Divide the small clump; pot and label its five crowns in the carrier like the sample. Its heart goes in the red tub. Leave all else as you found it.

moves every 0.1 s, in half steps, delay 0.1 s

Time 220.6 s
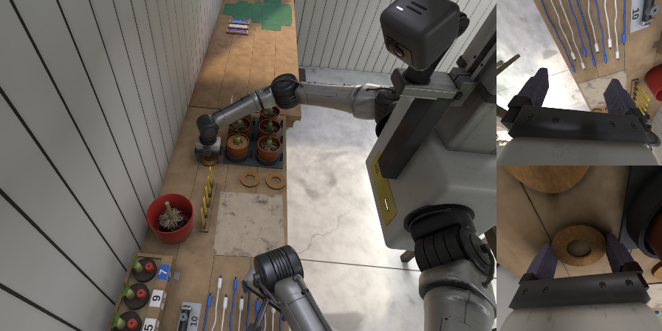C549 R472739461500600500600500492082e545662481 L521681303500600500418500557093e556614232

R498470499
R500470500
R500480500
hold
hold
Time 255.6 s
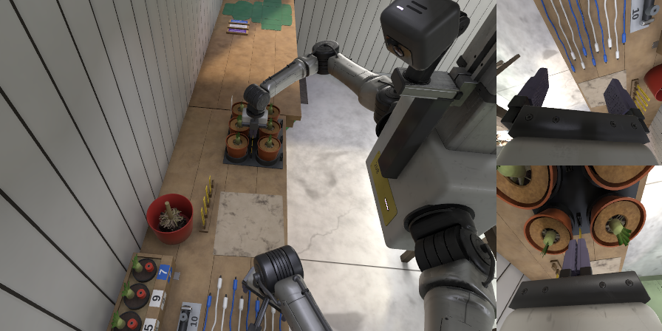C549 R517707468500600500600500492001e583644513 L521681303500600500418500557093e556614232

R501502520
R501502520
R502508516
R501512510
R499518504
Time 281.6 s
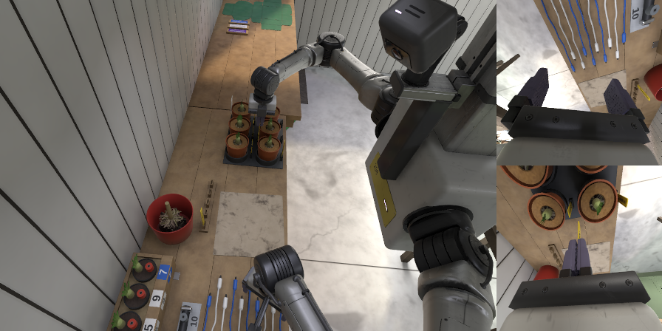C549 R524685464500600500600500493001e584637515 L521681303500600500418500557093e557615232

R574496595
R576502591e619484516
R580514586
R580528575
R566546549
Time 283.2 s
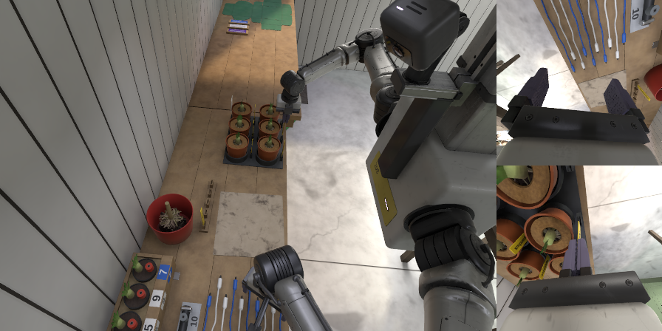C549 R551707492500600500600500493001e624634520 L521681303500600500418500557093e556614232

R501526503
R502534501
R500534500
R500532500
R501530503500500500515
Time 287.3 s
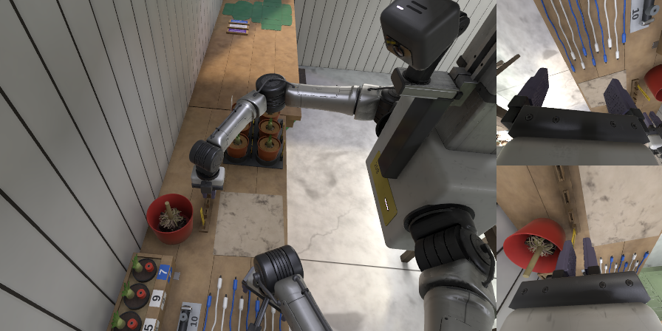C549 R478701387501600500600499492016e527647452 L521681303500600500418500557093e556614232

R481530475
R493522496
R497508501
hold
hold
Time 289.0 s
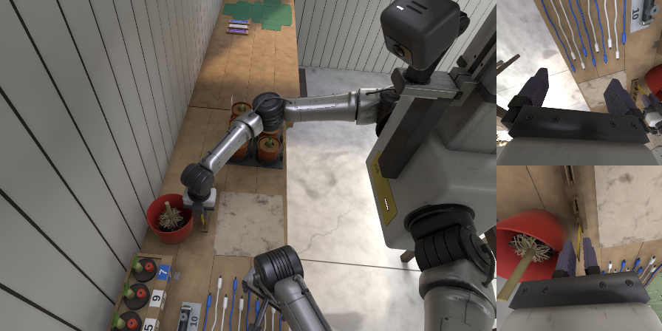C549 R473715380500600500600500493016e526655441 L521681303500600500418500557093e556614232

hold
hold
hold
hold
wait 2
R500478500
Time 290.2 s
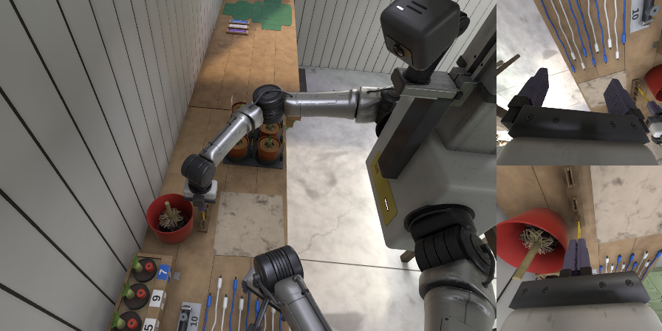C549 R475706382500600500600500493001e526649446 L521681303500600500418500557093e556614232

R548456590
R552460592
R555464594e543474598
R555466594
R554466596
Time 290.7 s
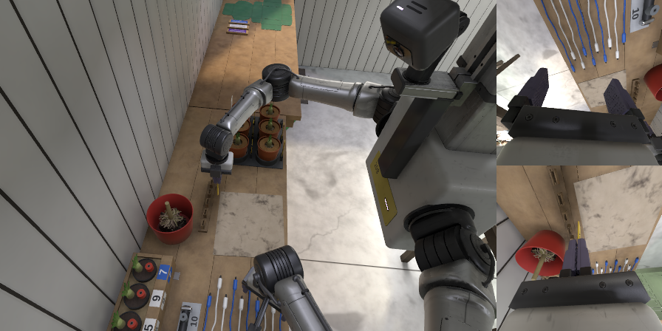C549 R487695404500600500600500493001e534644471 L521681303500600500418500557093e556614232

R554470596
R556470597
R556470597
R554472596e577480575
R554474596e584478572
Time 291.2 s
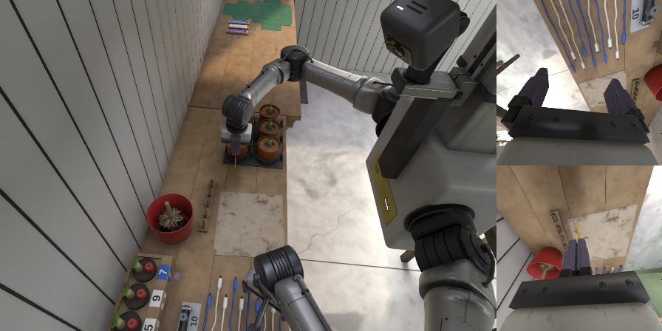C549 R501687428500600500600500493001e551639493 L521681303500600500418500557093e556614232

R556476597
R556478597
R556478597
R554480596
R556482597
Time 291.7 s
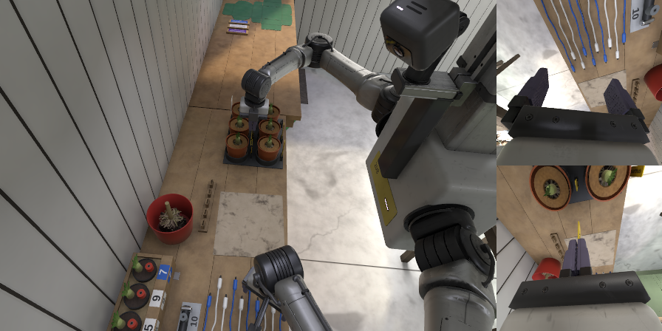C549 R515681453500600500600500493001e574635510 L521681303500600500418500557093e556614232

R556484597
R556486597
R556488597
R556492597
R556496600
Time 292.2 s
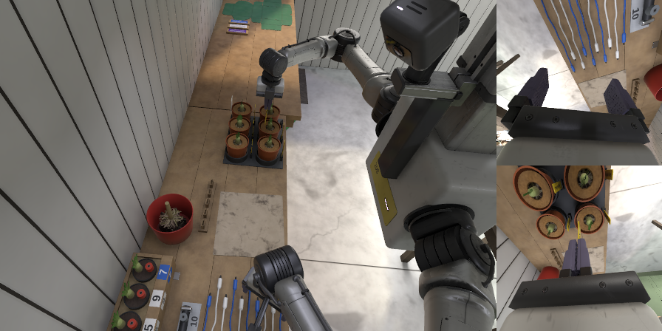C549 R530676478500600500600500493001e601634519 L521681303500600500418500557093e556614232

R556500600
R555506599
R554516596
R553528593e574500494
R549546585e560502492 Le500502500
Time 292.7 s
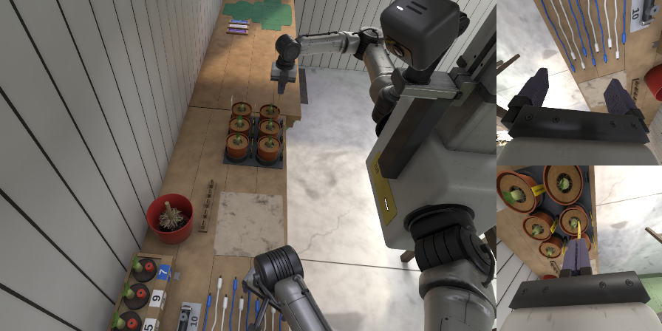C549 R544677503500600500600500493001e624632520 L521681303500600500418500557093e556614232

R542564574e544502495
R526572548e523500498
R513578523
R503574507
R500566500
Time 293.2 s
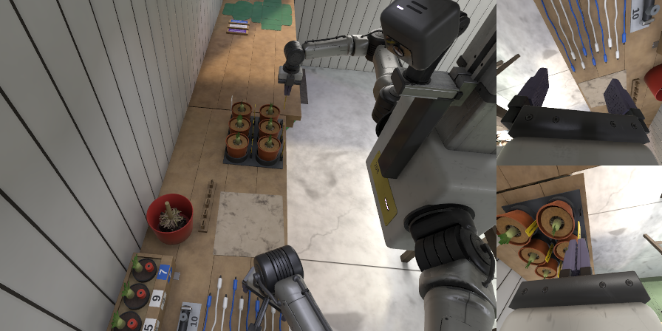C549 R553693519500600500600500493001e634632518 L521681303500600500418500557093e556614232

R500556500
R500546500
R500526500
hold
R500500500
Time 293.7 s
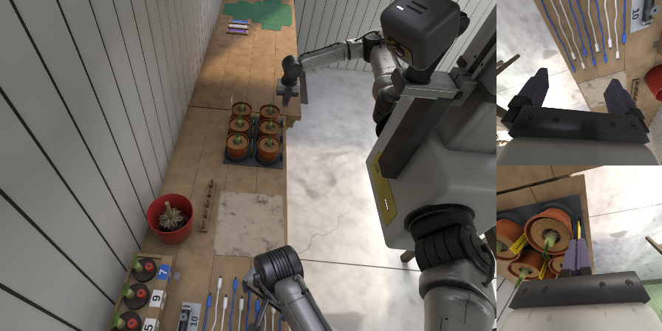C549 R553707519500600500600500493001e630633519 L521681303500600500418500557093e556614232

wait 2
R503510499
R504518501
R504524501
R502524501
R500526500
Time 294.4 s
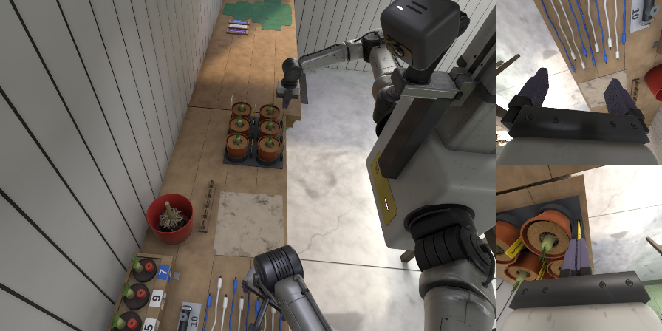C549 R554709519500600500600500493001e630633519 L521681303500600500418500557093e556614232

R500526500
R502526501
R502522501502500501515
hold
R501504503501500498500
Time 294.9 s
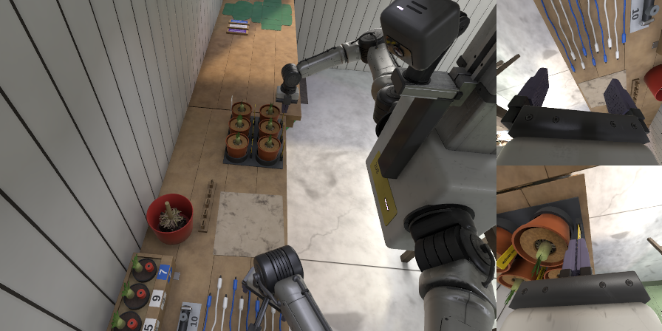C549 R554716519499600500600501493001e628634519 L521681303500600500418500557093e556614232

hold
R498500499
hold
hold
hold
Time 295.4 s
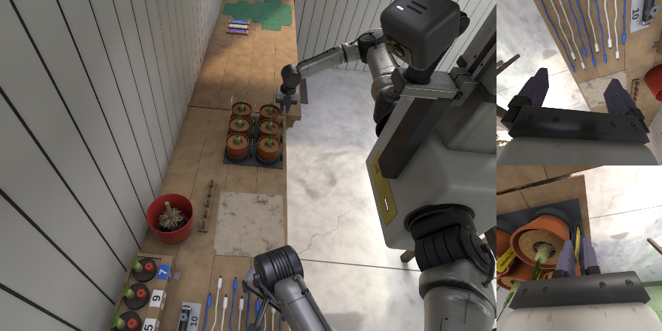C549 R554717519500600500600500493016e627634519 L521681303500600500418500557093e556614232

R500480500
R500458500
R501434503
R498420506500500500540
R493412522500500500540e520498499
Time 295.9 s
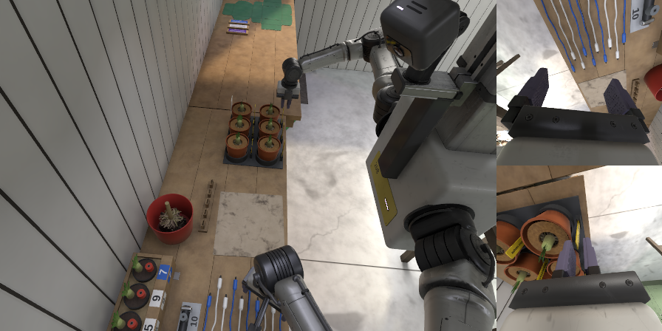C549 R554707520500600500600500492016e630633519 L521681303500600500418500557093e556614232

R488410536500500500540e513502499
R485412548500500500540e500504500
R484420549500500500540
R485440541500500500540
R491460528500500500540
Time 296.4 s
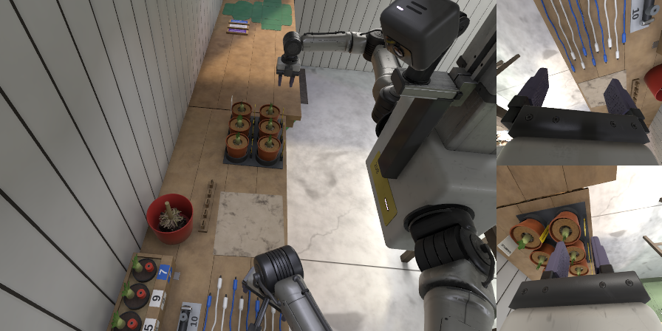C549 R551687528500600500600500493039e632633519 L521681303500600500418500557093e556614232

R496480514500500500540
R499492504500500500538
R500500500
hold
hold
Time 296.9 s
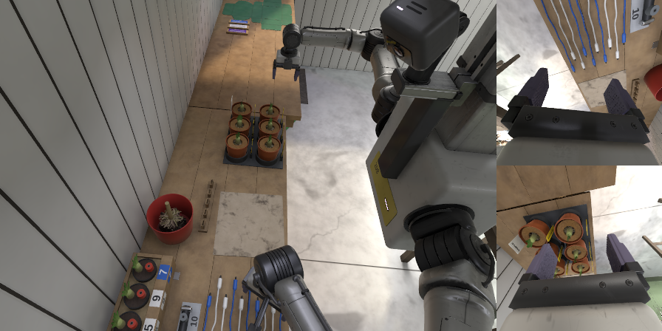C549 R550681532500600500600500493088e631632519 L521681303500600500418500557093e556614232

hold
hold
hold
hold
hold
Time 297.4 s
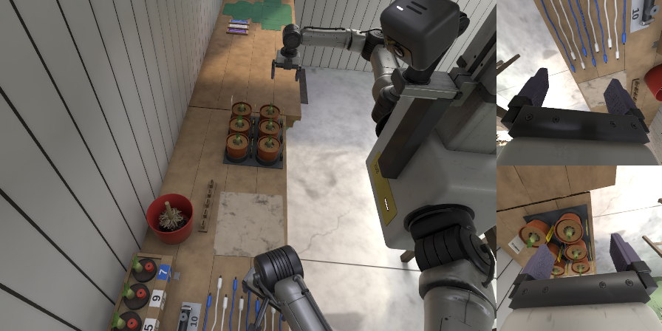C549 R550681532500600500600500493094e631632519 L521681303500600500418500557093e556614232

hold
hold
hold
hold
hold
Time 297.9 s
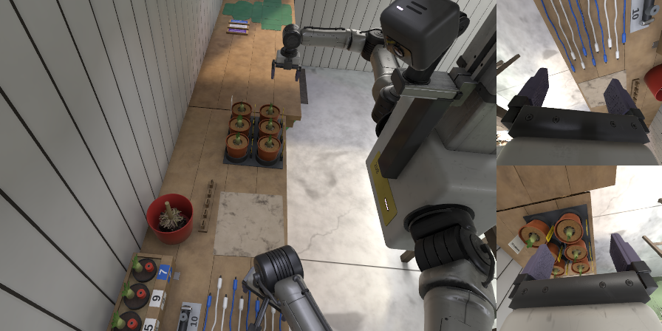C549 R550681532500600500600500493094e631632519 L521681303500600500418500557093e556614232

done
